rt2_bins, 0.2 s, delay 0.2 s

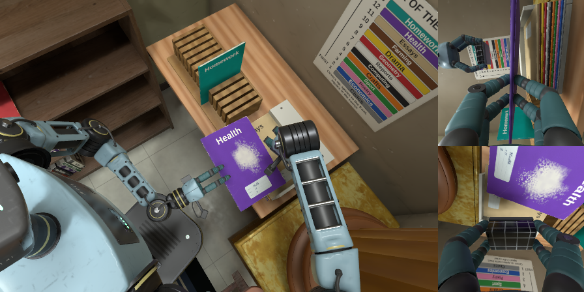R 547 -208 1034, 27 0 -96, 1 100 0, 67, tips 19 -41 132, 19 42 132, -19 42 132, -19 -41 132. L 398 -106 927, 95 -31 1, 5 12 -99, 0, tips 19 10 129, 19 -5 131, -19 -6 130, -19 10 130. Base. Camera 246 -188 1724, 25 18 -95, 65 -76 3

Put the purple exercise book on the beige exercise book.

0 128 128 128 128 128 128 136 128 128 128 128 128 128 128 128 128 128 128 128 138 123 128 123 130 131 255 128 128 128 128 128 128 128 128 128 128 128 128 128 128 128
